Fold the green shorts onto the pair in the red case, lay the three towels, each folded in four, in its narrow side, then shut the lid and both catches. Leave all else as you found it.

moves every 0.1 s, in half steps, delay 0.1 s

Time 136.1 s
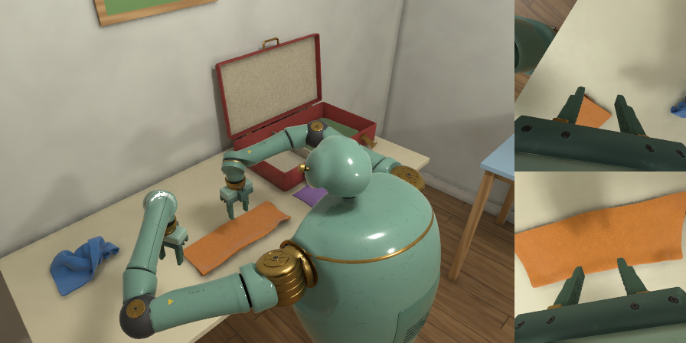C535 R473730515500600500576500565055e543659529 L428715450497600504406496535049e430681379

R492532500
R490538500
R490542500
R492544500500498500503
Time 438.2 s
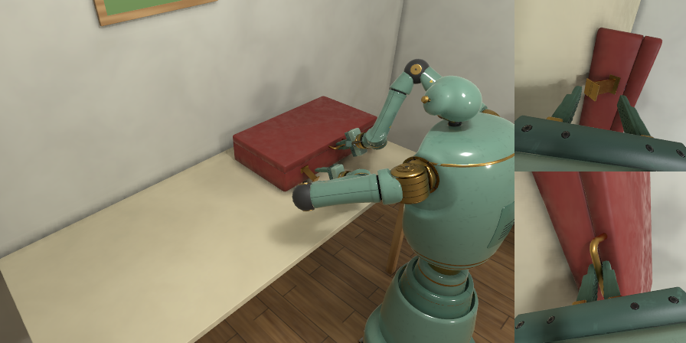C535 R581730625445554564465416541010e646639609 L554738579440541569473409531058e532698498

L494506508
L494504508498500500500
L496504508
L496504508
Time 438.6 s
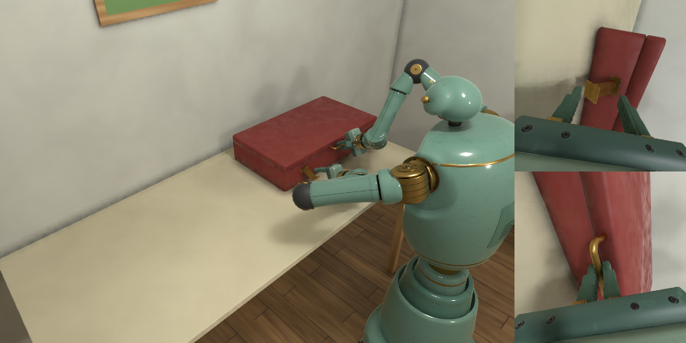C535 R581730625445554564465416541010e646639609 L553739581440541569473409531058e532698498

L496506508
L496504508
L496504508
L494504508e500490506
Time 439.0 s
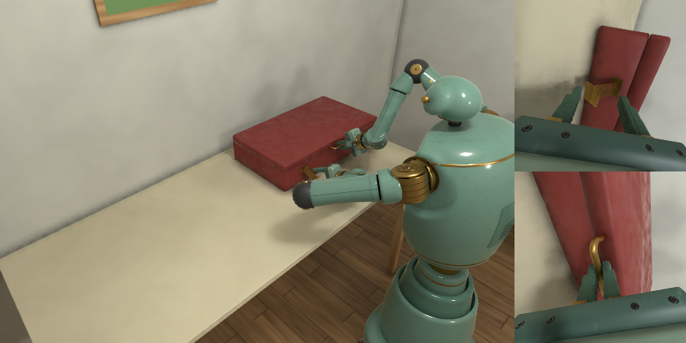C535 R581730625445554564465416541010e646639609 L551740583440541569473409531058e532697499

L494504508
L496504508
L496506506
L494504506
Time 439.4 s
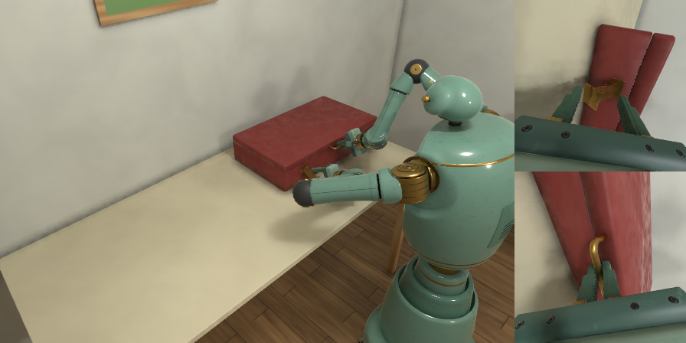C535 R581730625445554564465416541010e646639609 L550742584440541569473409531058e532696501

L494504508
L494504510
L496504508
L496504508
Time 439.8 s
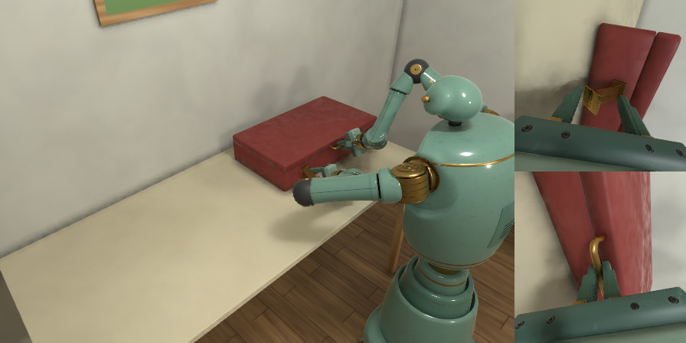C535 R581730625445554564465416541010e646639609 L549743586440541569473409531058e532696501

L496504508
L496502508
L496500506
L498494502
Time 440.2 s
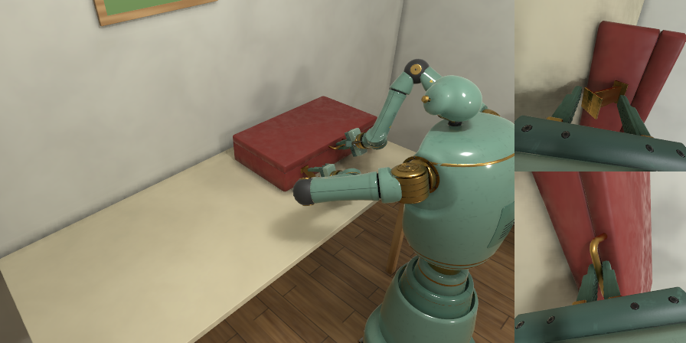C535 R581730625445554564465416541010e646639609 L548744588440541569473409531058e533696502

L502490498
L502488496
L502488498
L502488498
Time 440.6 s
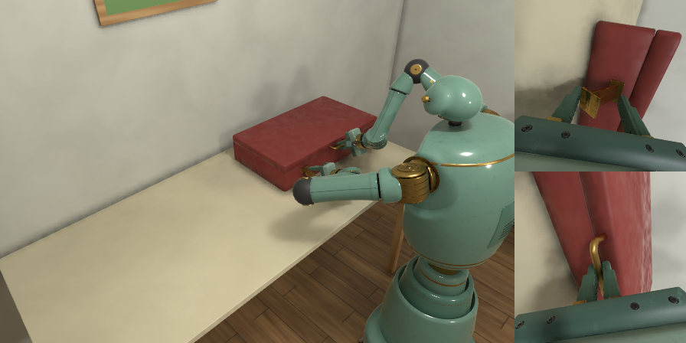C535 R581730625445554564465416541010e646639609 L548742588440542569473409531059e532695502

L500488500
L500488500
L502486498
L502488498
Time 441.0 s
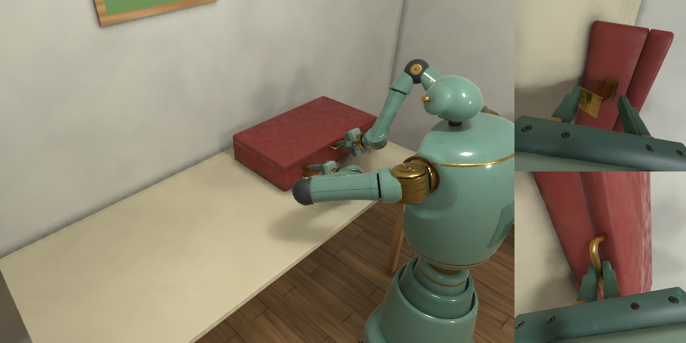C535 R581730625445554564465416541010e646639609 L548739587440542569473409532059e532695501

L502488498
L502488498e496490500
L502488498e496488502
L500488498
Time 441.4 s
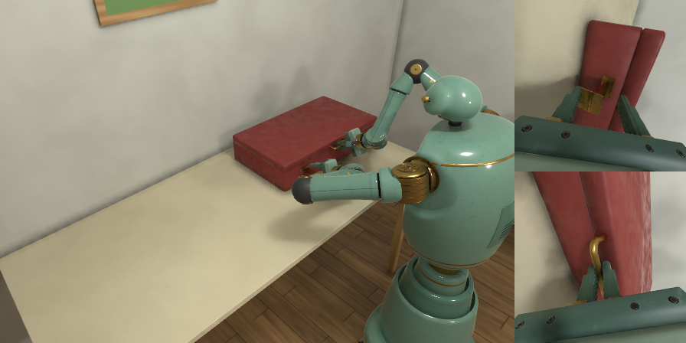C535 R581730625445554564465416541010e646639609 L549737587440541569473409531058e532694501

L500488498
L500488500
L502488500
L502488500
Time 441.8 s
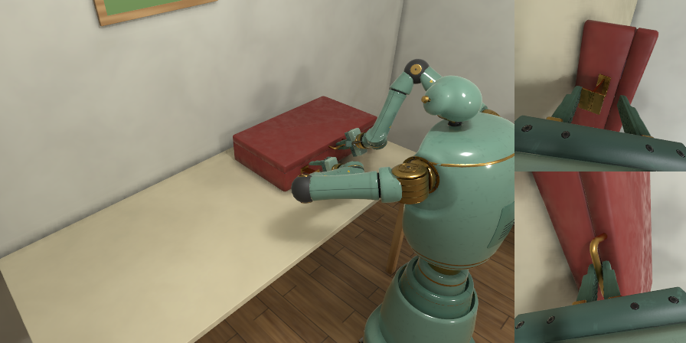C535 R581730625445554564465416541010e646639609 L549734586440541569473409531058e531692501

L500488500
L500488500
L500488502
L498488502
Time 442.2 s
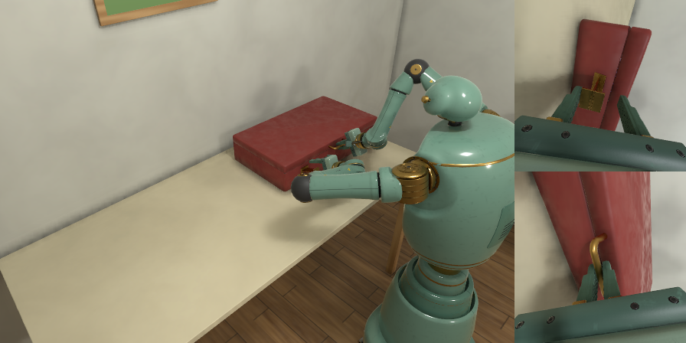C535 R581730625445554564465416541010e646639609 L549732586440541569473409531058e531691501

L498488502
L498490502
L498490502
L498488502
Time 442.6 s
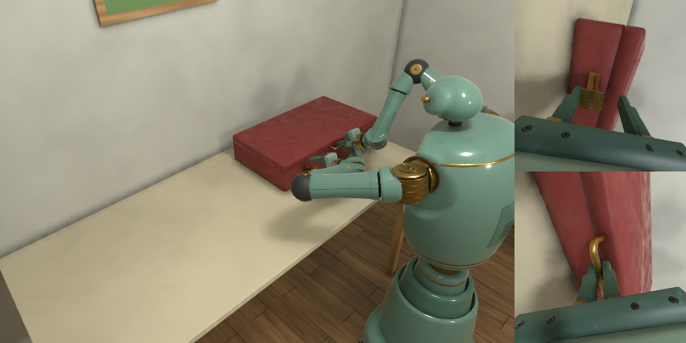C535 R581730625445554564465416541010e646639609 L548729587440541569473409531058e531690501

L498488504
L498490504
L496490506
L496490506
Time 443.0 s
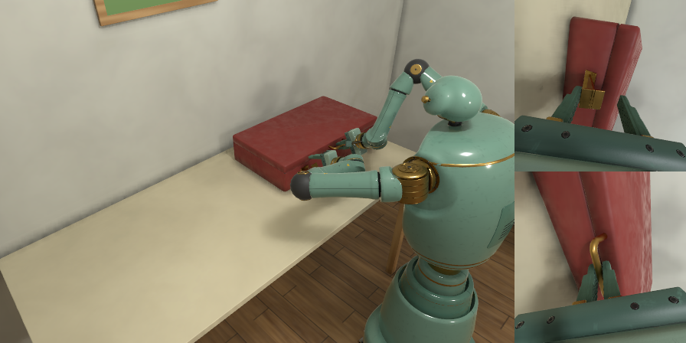C535 R581730625445554564465416541010e646639609 L548727588440541569473409531058e530689501

L496490504
L496490504
L496490504
L496490506
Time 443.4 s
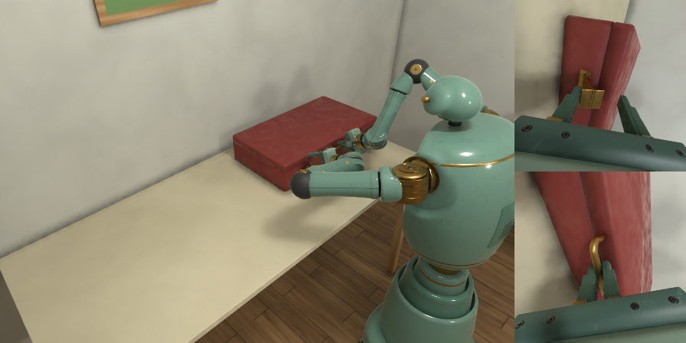C535 R581730625445554564465416541010e646639609 L547725589440541569473409531058e530687501

L494492508e498486502
L494492508
L496492506
L496492506
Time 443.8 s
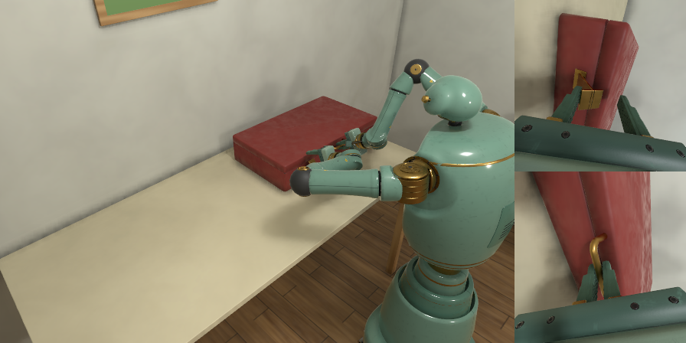C535 R581730625445554564465416541010e646639609 L546723590440541569473409531058e530685501

L494492506
L494492508
L494496508
L494498508
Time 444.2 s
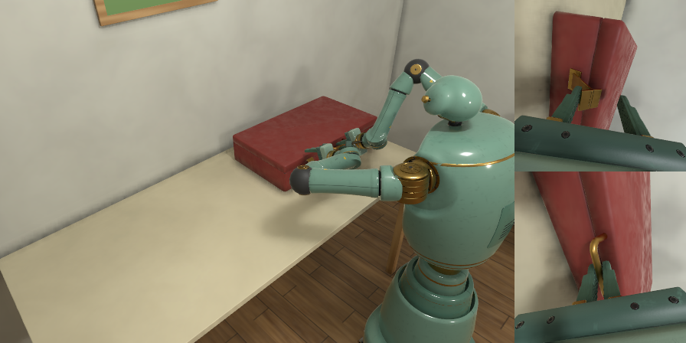C535 R581730625445554564465416541010e646639609 L544722592440541569473409531058e530684501

L494496508
L494496508
L494496508
L494496508
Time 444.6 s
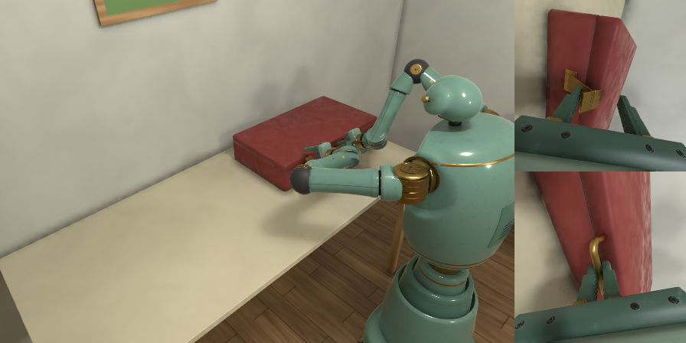C535 R581730625445554564465416541010e646639609 L543721593440541569473409531058e530683502

L494496508
L494496508
L494496508
L492498510
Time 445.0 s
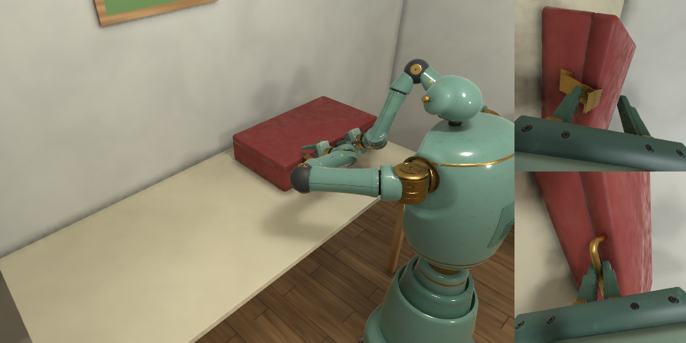C535 R581730625445554564465416541010e646639609 L541721595440541569473409531058e530683502

L494498510
L494498508
L494498506
L492500508
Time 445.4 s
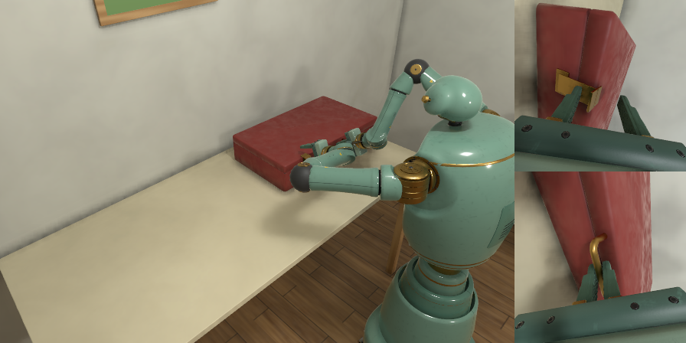C535 R581730625445554564465416541010e646639609 L540720597441542569473409532059e530682503

L490500509
L485498511
R500500500 L498498500502500502500
hold
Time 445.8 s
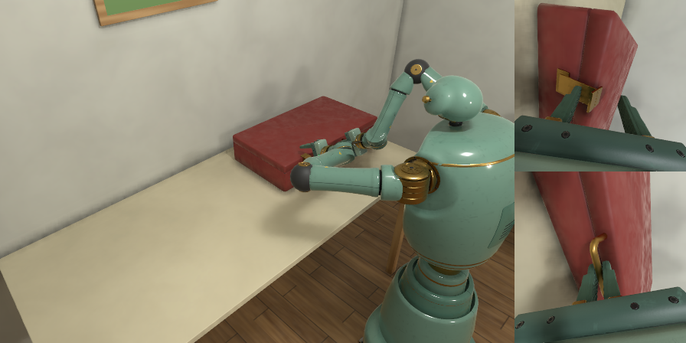C535 R581730625445554564465416541010e646639609 L540720597441543569472410533058e530682503

hold
hold
hold
hold
R500500502500500500516 L502498496
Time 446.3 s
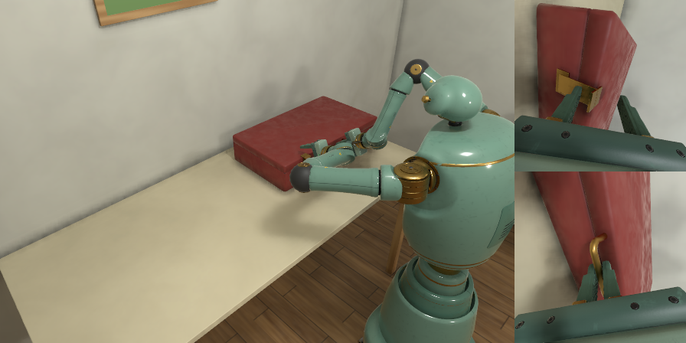C535 R581730625445554564465416541010e646639609 L540721597441542569473409532059e530682503

L504498490
L509500488
R500498498 L513498487
R502496494 L515498485
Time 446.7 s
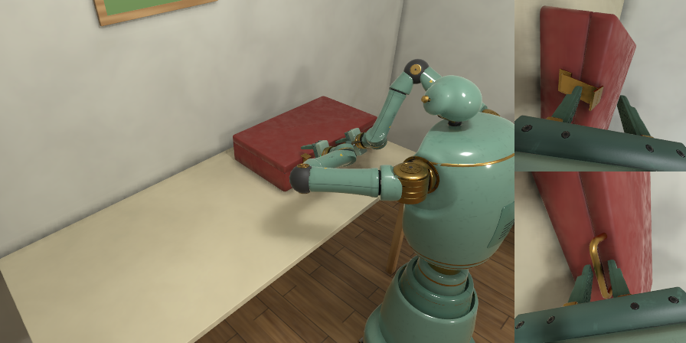C535 R581730625445554564465416541026e646639609 L541720595441542569473409532058e530683502

R505494488 L513500485
R507492486498500498500 L513500487
R509490486 L515498485
R511488487 L517500485
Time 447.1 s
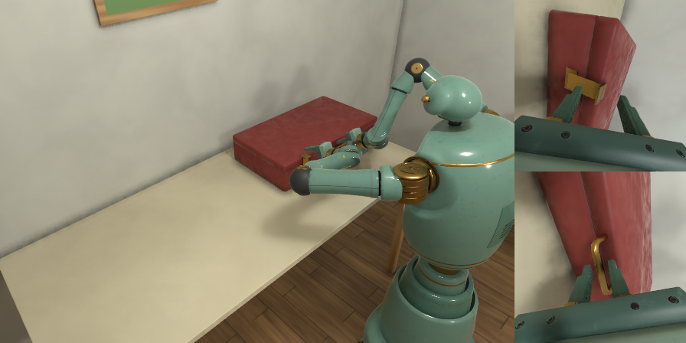C535 R582729623445555563464416541026e646638608 L544720592441542569473409532058e530684501

R513488487 L517500485
R515486485498500498500 L517500485502500500500e500502500
R517484485 L519500485
R519484483496500498500 L525498487502504500500
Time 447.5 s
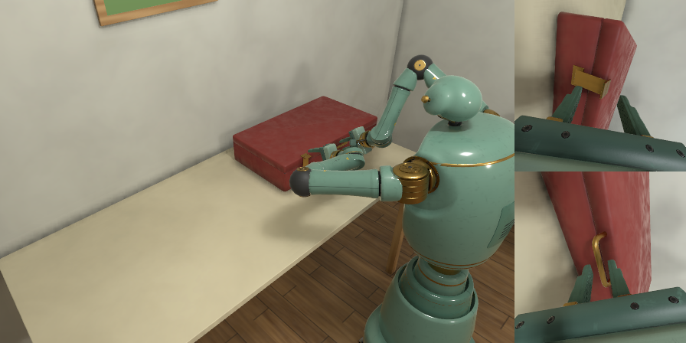C535 R585726620446556563463417542026e648635607 L548721588441541569473409531058e530685501

R521482485494500496503 L528500491502506498500
R530478491490500492500 L534502498502508496500
R540472500487500489500 L540500504502508496500
R554468509485500487500 L548500510502508498500
